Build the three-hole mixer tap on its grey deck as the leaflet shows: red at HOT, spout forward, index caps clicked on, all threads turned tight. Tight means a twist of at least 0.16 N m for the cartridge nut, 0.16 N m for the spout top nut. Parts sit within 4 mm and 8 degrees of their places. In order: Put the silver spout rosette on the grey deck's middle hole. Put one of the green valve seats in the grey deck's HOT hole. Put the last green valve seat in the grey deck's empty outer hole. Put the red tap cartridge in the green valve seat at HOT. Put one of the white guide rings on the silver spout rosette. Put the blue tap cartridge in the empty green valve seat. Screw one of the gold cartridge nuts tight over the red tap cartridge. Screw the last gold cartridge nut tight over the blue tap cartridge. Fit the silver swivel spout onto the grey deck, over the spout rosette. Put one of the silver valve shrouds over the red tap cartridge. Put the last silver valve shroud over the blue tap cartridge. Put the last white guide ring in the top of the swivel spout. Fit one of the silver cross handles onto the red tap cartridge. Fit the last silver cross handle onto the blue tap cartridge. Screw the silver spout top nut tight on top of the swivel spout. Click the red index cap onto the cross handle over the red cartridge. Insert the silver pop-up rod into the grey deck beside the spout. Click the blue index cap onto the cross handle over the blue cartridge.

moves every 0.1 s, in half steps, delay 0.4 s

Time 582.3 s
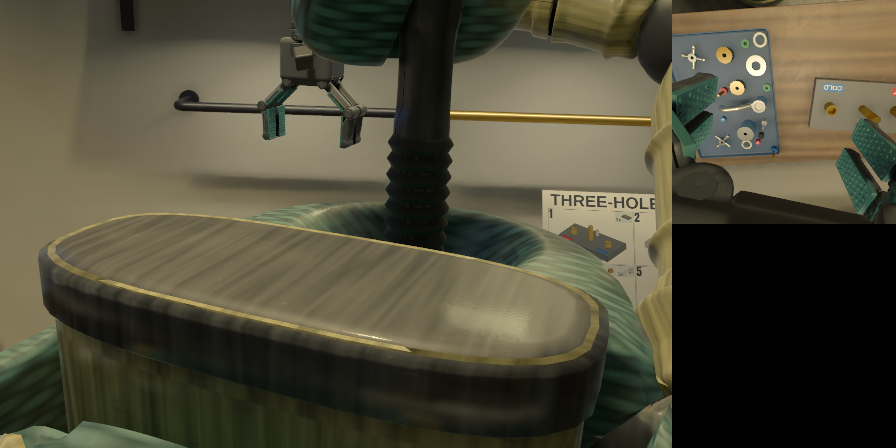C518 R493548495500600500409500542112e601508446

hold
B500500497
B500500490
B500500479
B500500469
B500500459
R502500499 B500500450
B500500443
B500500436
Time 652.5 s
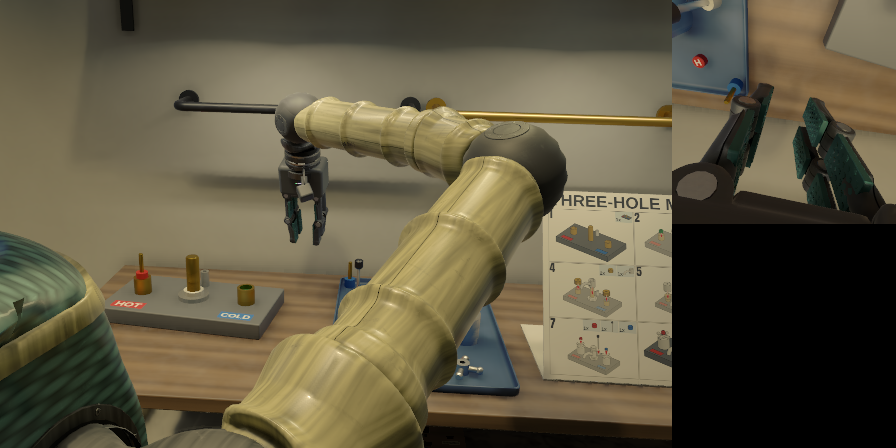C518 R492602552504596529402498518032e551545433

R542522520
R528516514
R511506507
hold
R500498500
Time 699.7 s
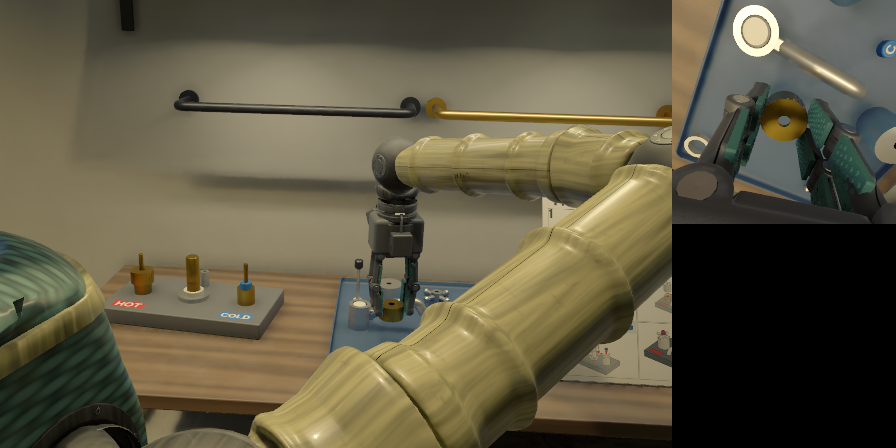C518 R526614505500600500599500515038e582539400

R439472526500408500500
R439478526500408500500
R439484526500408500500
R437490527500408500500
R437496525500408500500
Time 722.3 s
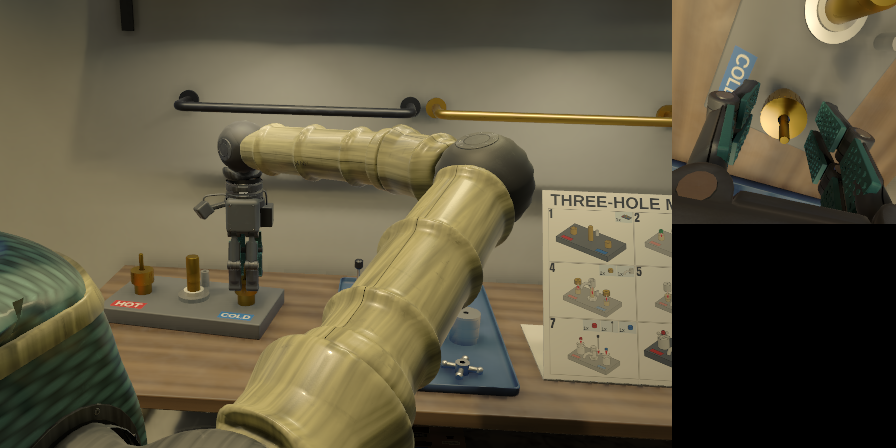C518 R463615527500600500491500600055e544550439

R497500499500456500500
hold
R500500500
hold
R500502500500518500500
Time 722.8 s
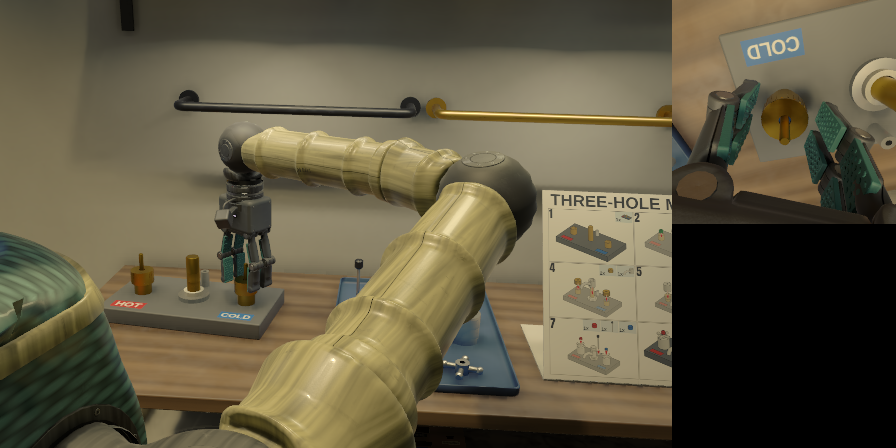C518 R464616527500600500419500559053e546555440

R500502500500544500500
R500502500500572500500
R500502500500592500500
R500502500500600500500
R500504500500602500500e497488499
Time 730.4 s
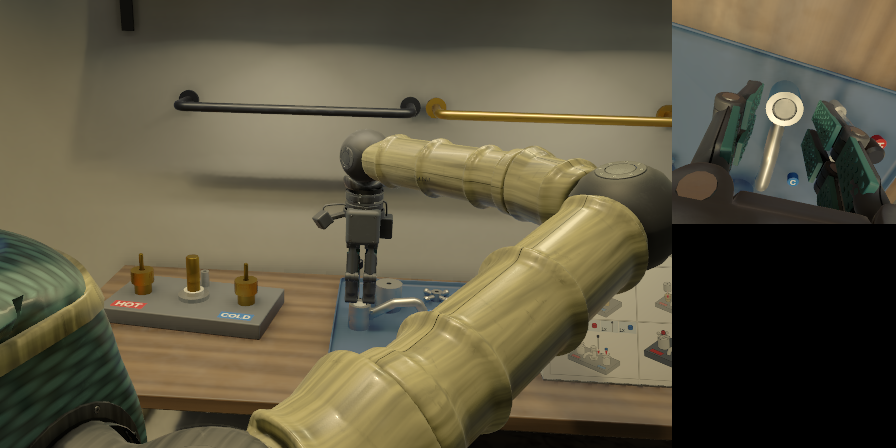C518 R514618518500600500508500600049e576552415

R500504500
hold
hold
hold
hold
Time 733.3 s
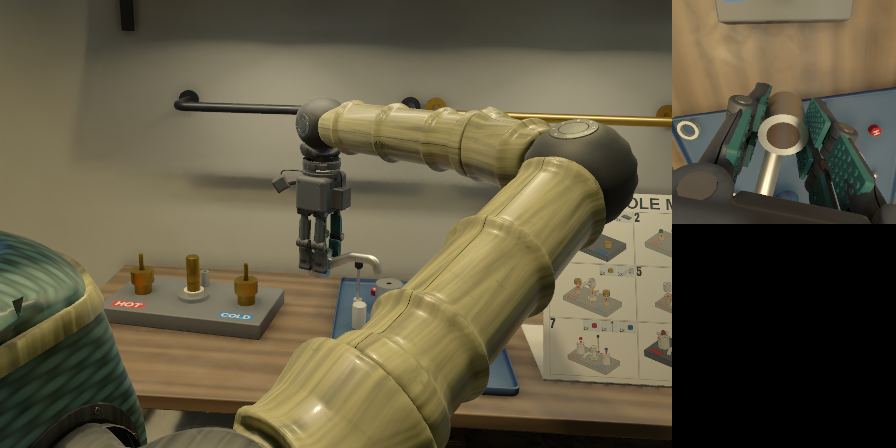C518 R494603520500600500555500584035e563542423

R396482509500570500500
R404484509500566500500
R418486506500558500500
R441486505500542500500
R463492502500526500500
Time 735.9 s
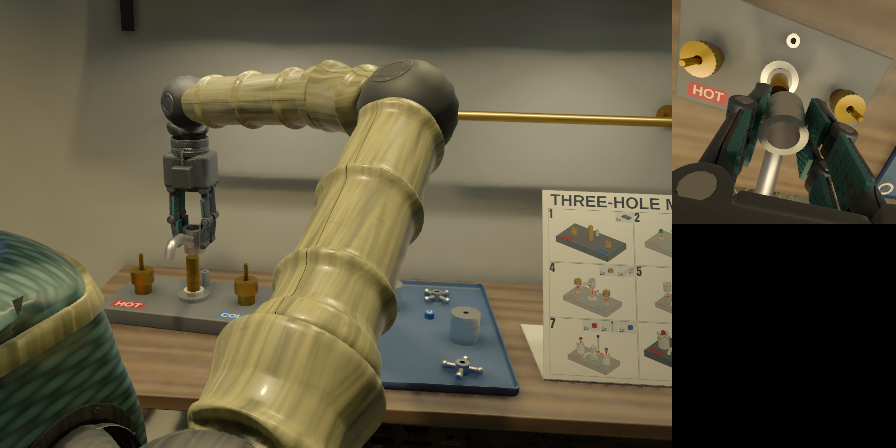C518 R440598530501600499599499483035e521530442

R497506499
R499504498
hold
R502498499
hold
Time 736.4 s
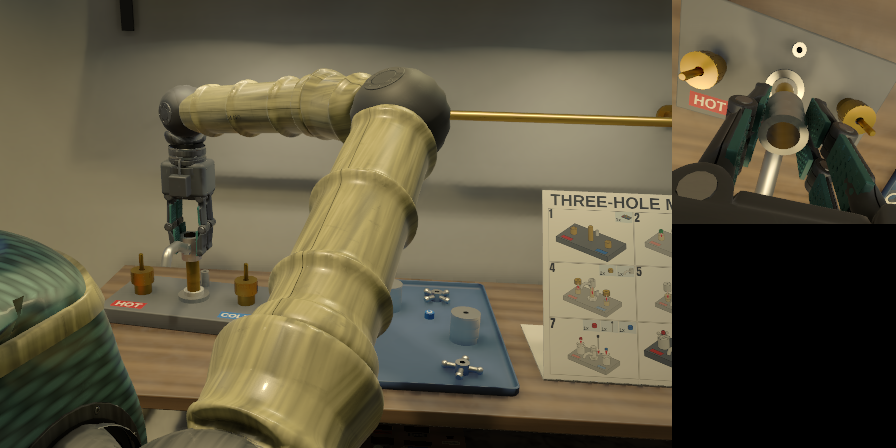C518 R439602531500600500598500482035e519532443

R500498500
R500508500
R500522500
R500538500
R501546502
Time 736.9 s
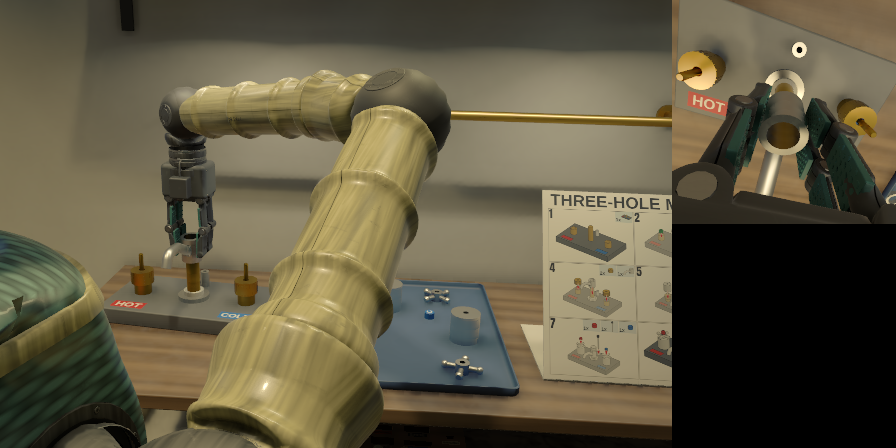C518 R439602531500600500598500482035e520532443

R500548500
R500546500
R500532500
R500516500
R500506500
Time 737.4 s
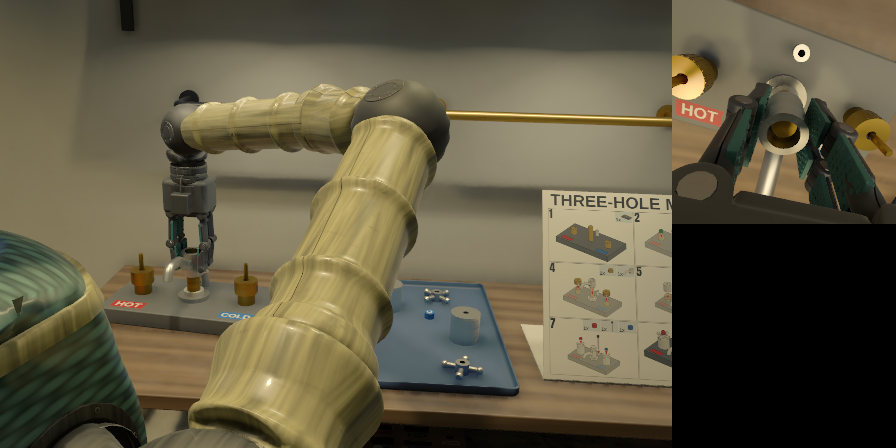C518 R439611532500600500598500482035e520536445

hold
hold
hold
R500502500500500500510
hold
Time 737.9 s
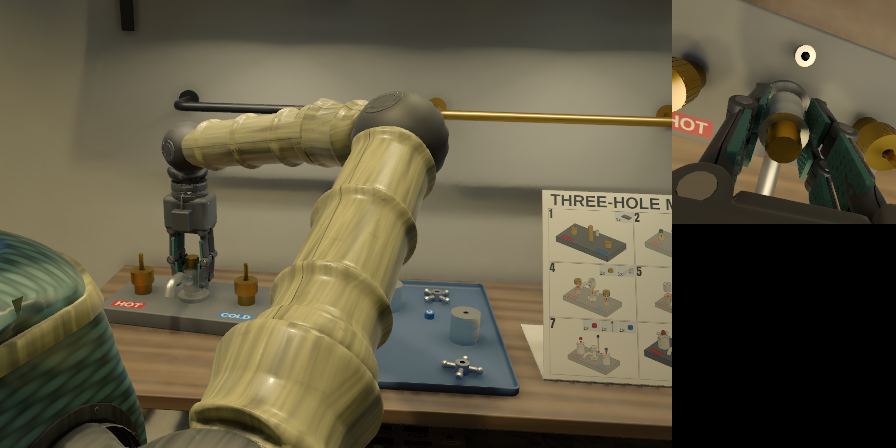C518 R439617532500600500598500482035e520539446

hold
hold
R500492500
R500480500
R500462500
R500442500
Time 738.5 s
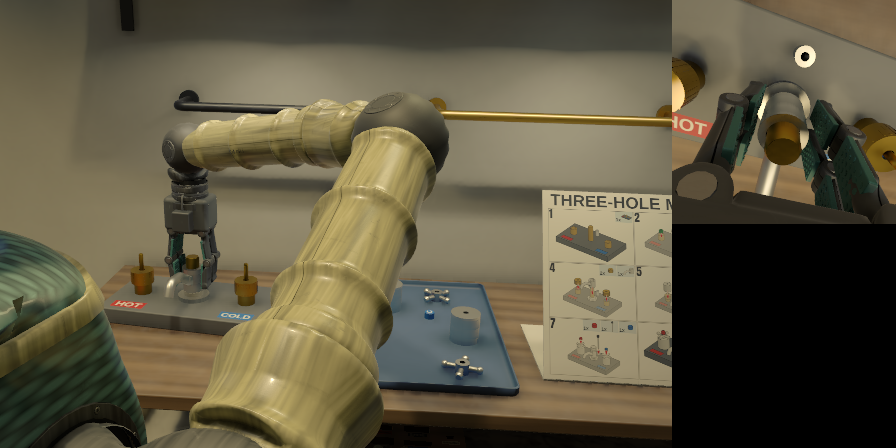C518 R439617532500600500598500482045e520539446

R508434497
R522436495
R547450491
R575474486
R593496482500498500503
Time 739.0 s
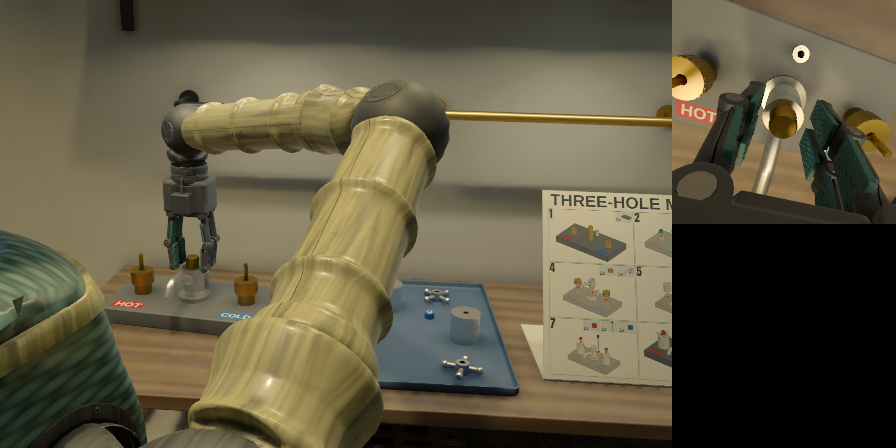C518 R439608532500600500598500482045e520536445

R602508479e583506464
R604512478500500500503e582510462
R607514479e580510461
R609512479
R607514479
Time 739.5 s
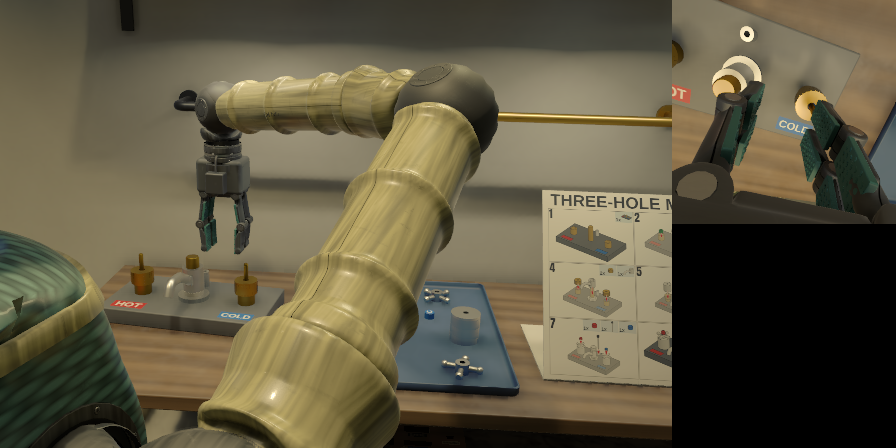C518 R457600528500600500599500483048e532530438

R604512478
R605512480
R607512479499500498504
R605514480
R602512479
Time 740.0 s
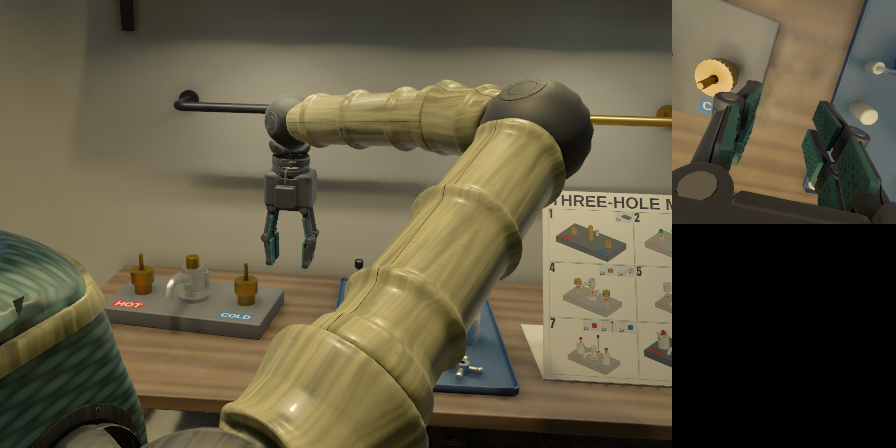C518 R486604523499600501599501483050e554533426

R606512477
R607512479e552522453
R605514480
R605514480500500500504
R604512478
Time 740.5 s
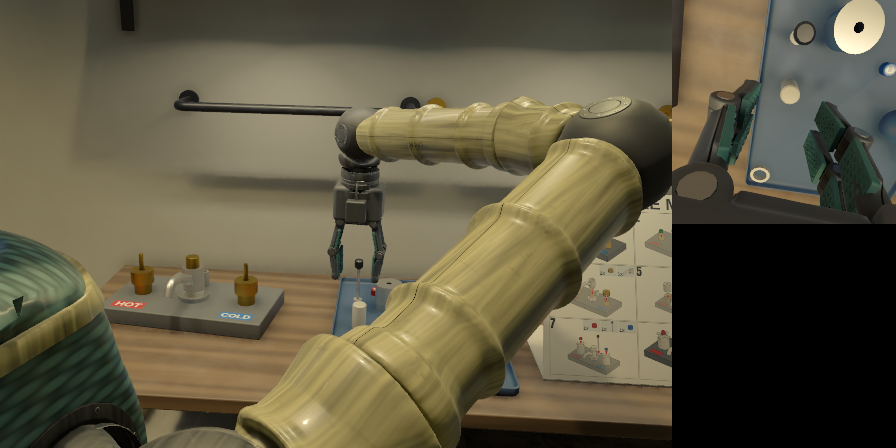C518 R515607517500600500599500483054e570536413

R601512479499500498505
R593512482
R573508486
R549504490
R525502494
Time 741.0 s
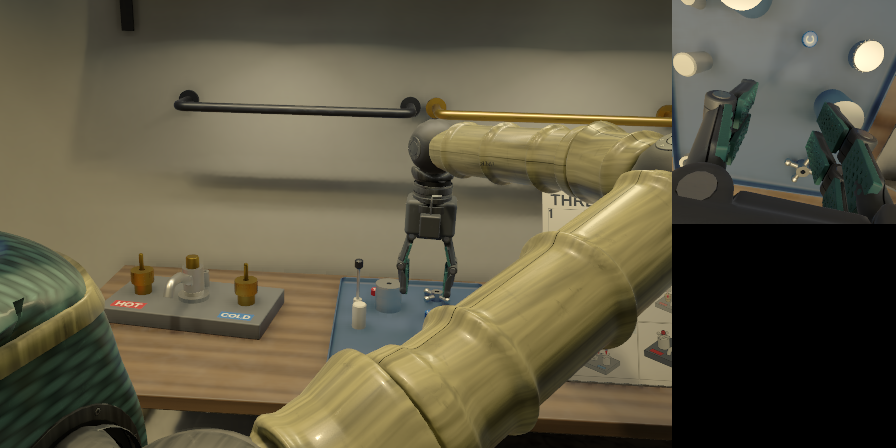C518 R544611511500600501599501483059e584541399

hold
hold
hold
hold
hold
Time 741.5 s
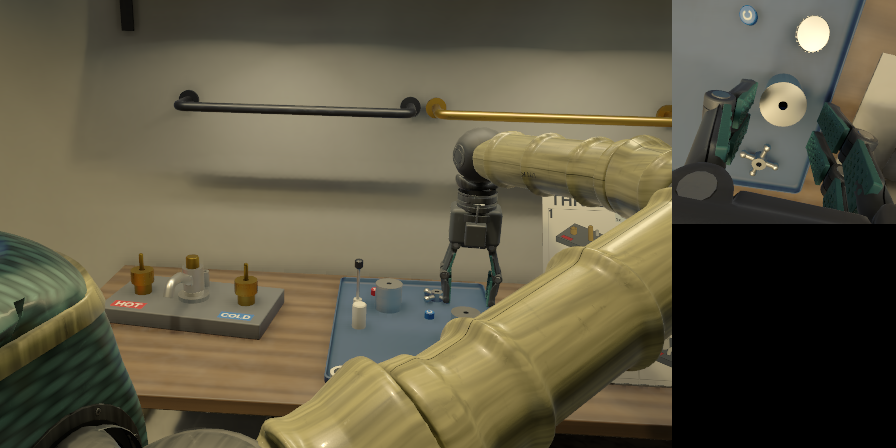C518 R559613508500600500599500483059e589543392

hold
R495498504
hold
R496500501
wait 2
R500512500
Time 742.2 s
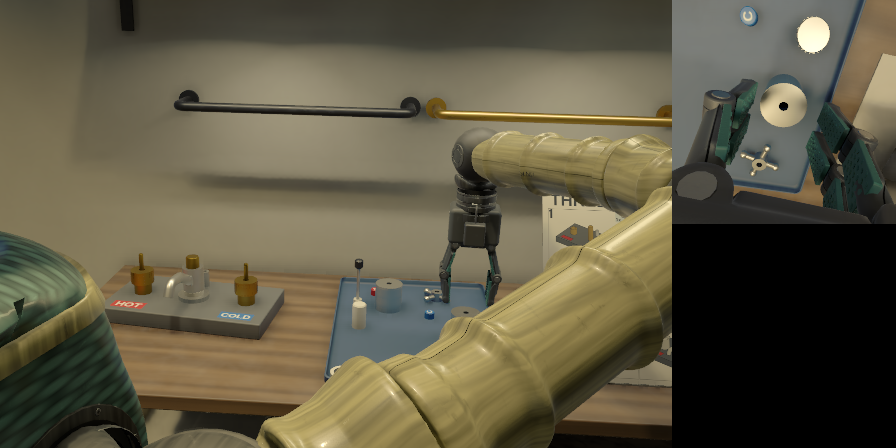C518 R559613508500600500599500483059e589543393

R500526500
R501538497
R499544498
R498534501
R498516501
R498504501
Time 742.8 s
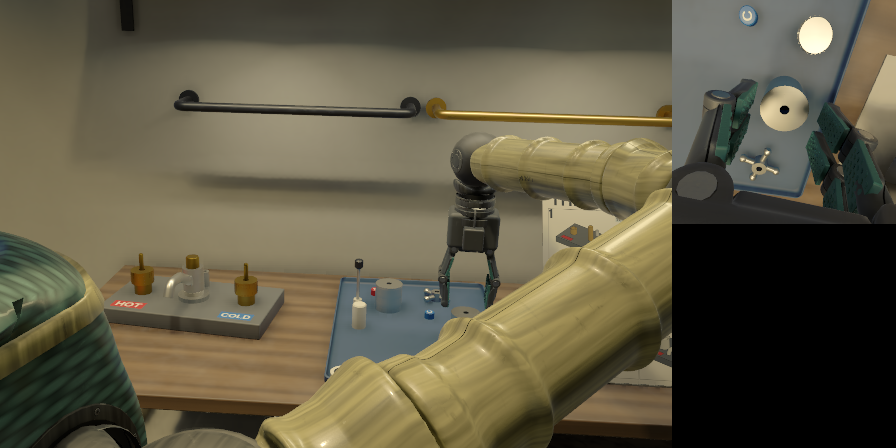C518 R559616508500600500599500483059e589544393

hold
hold
R500500500500500500460
R500498500500500500460
R500498500500500500460
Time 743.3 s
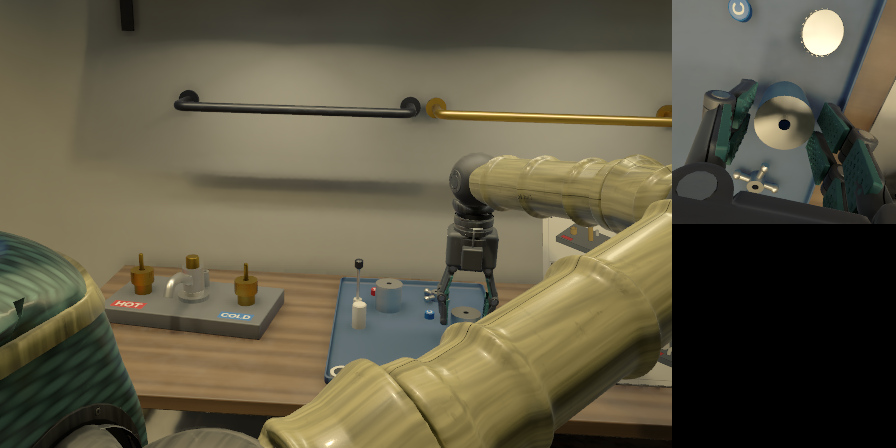C518 R559623508500600500599500483059e590547394

R498500501500500500460
R497498499500500500490
R497498499500500500490
R500492500500500500490e504508499
R500478500e501498497
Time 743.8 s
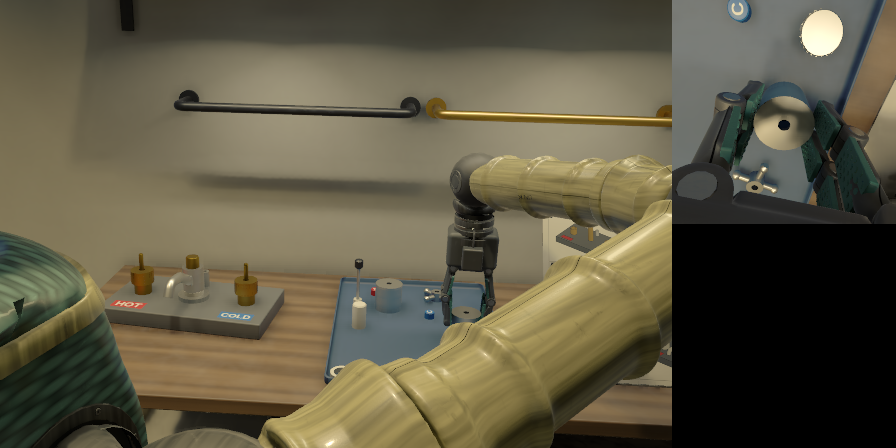C518 R559623508500600500599500483048e590547394

R494460500e496484499
R485440501
R472430503
R456430506
R442438509
R430446511
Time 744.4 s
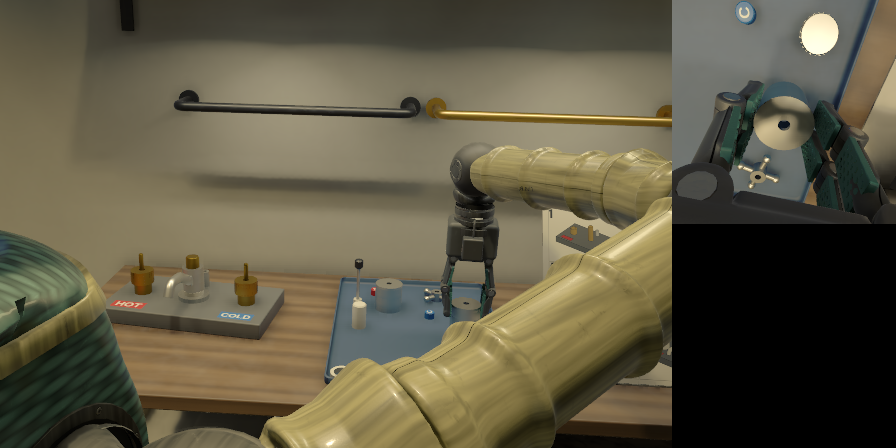C518 R558617508500600500599500483048e590546393

R419456510
R415466511
R407472512
R403478511e464486537
R399482513
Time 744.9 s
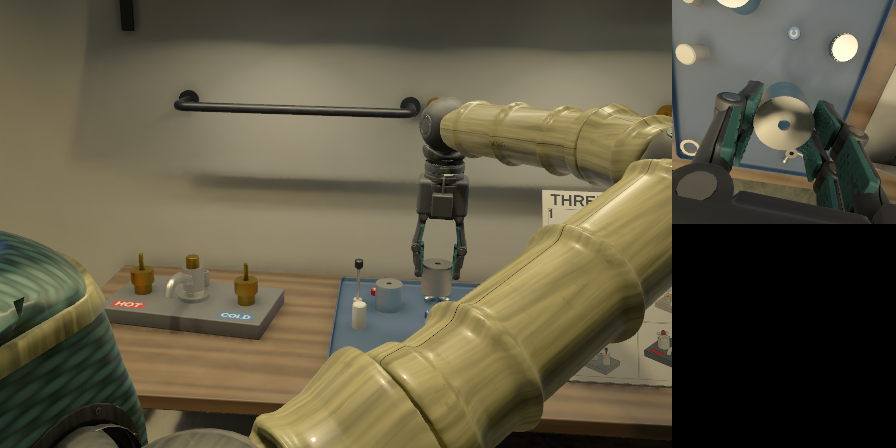C518 R544601510500600500599500483048e584537397

R397488513
R393492514
R391494515
R391496515
R389496514
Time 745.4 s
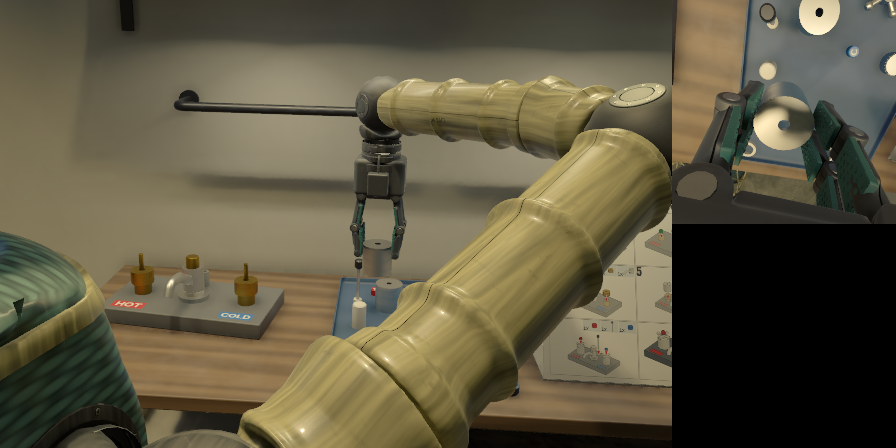C518 R518594514501600500599499483048e574532406

R391496513
R391496513
R391498513
R391498515e433502545
R389496516
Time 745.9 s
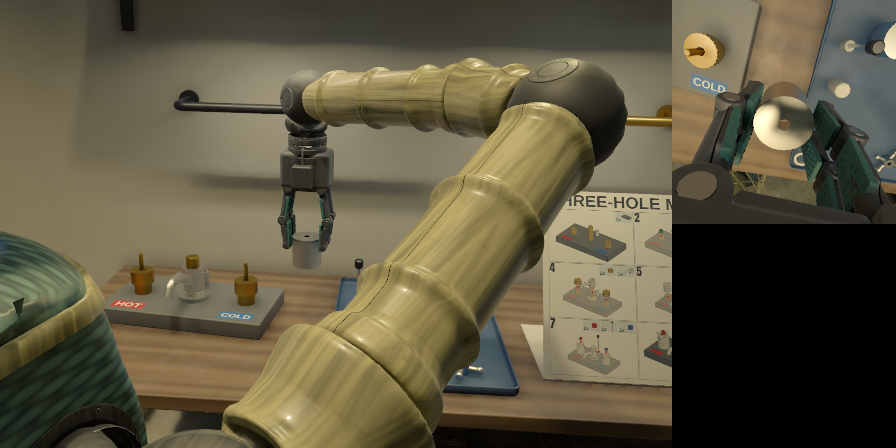C518 R488593518501600500599499483048e559527419

R391498515
R391496513
R391496513
R391498513
R391498513
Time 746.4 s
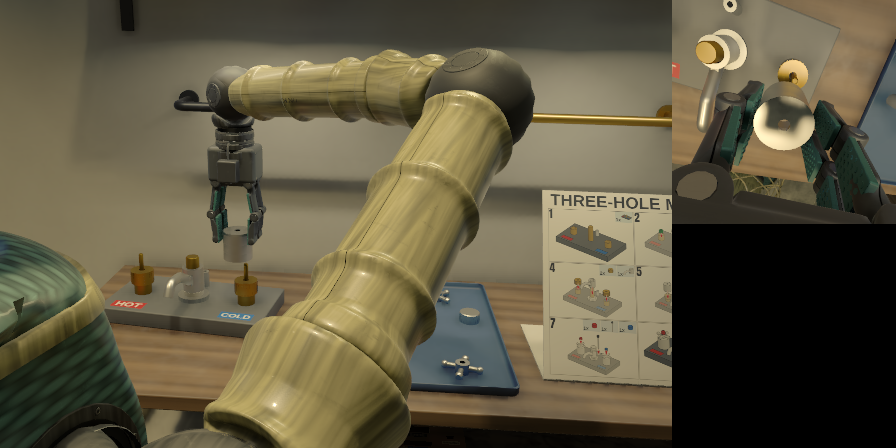C518 R458593522501600500599499483048e539526432

R395498514
R403496513
R421496509
R447498505
R473498502
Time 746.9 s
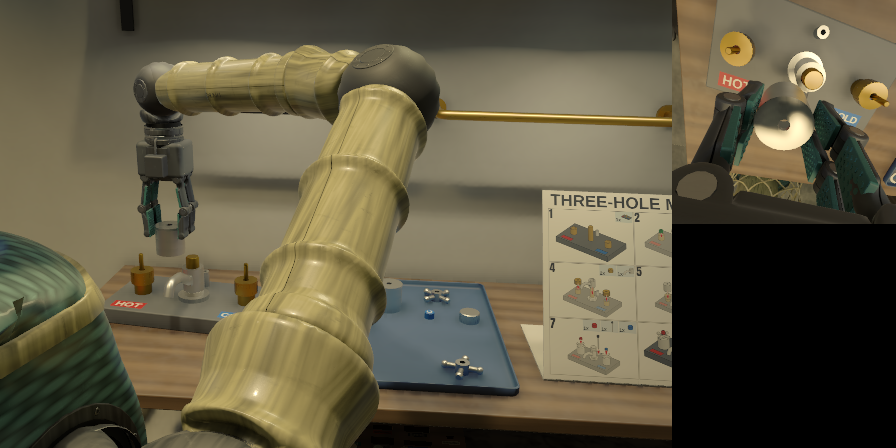C518 R428592526501600500599499483048e516526442

R490498501
hold
hold
hold
hold
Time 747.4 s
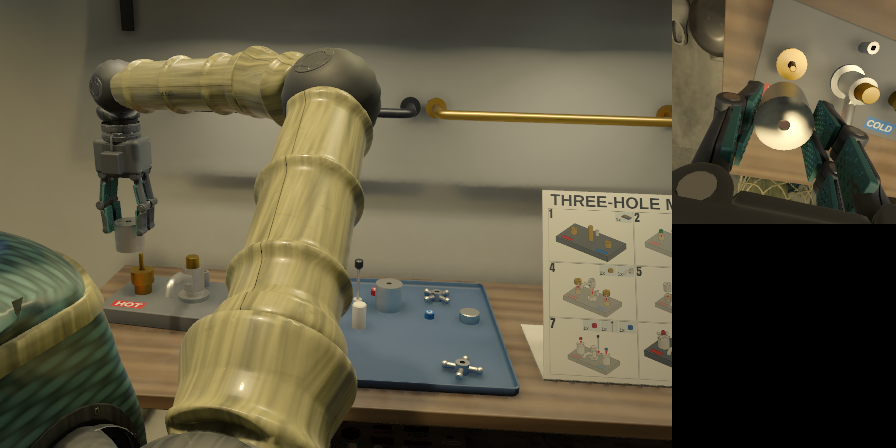C518 R412592528500600500599500483048e500527446

R502500499
R503500497
hold
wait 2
R502502512
R504506526
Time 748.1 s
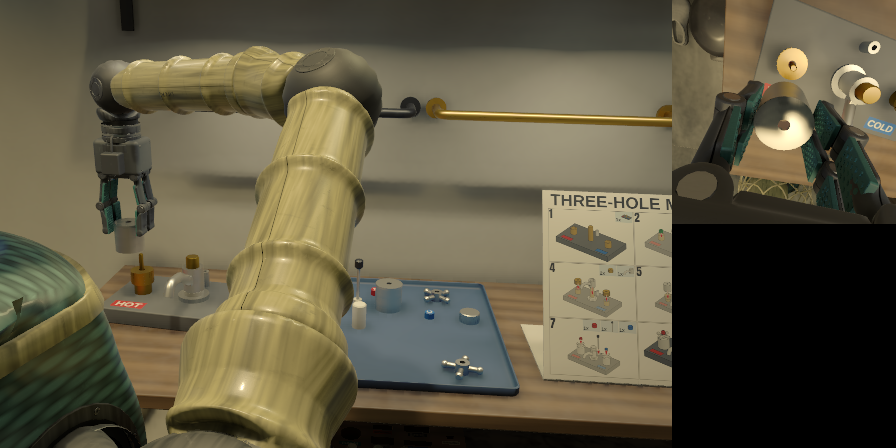C518 R413592528500600500599500483048e500527446

R507516540
R507526546
R504538530
R501546510
R500546500
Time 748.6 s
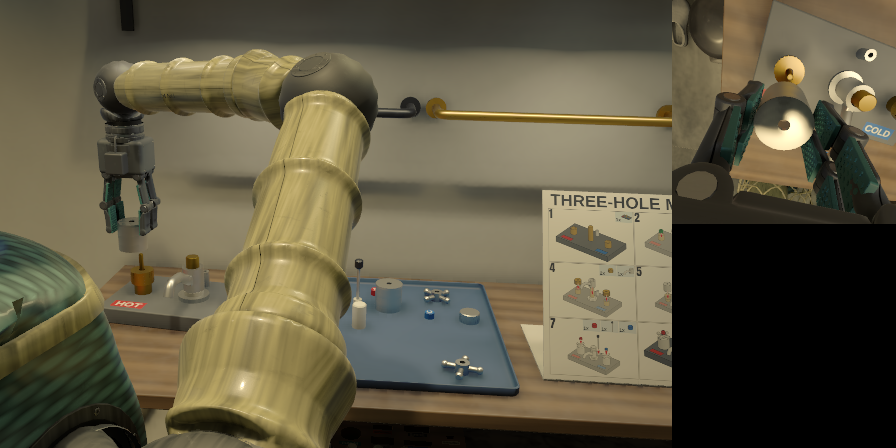C518 R414593532500600500599500483048e499529447

R500542500
R500530500
R499518498
R501510497
R500508500
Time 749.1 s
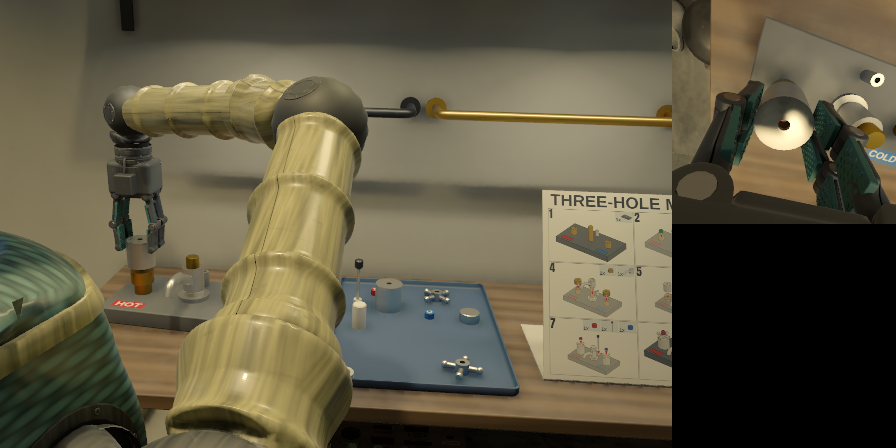C518 R414604537500600500599500483048e496536450

R500506500
hold
R500498500
hold
hold
